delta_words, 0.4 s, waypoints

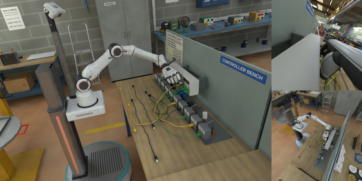R 283 720 1355, 39 87 -30, 10 -36 -93, 5, tips 23 50 153, 25 88 157, 9 64 89, -14 62 79, -32 59 72. Base. Camera 912, -5 47 88, 99 11 0

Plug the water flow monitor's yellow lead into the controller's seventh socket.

R left 1 near 1 tipnear 1 ccw 1 tipright 2 open 1t501498501i500499500m500499514r500497508l501496509
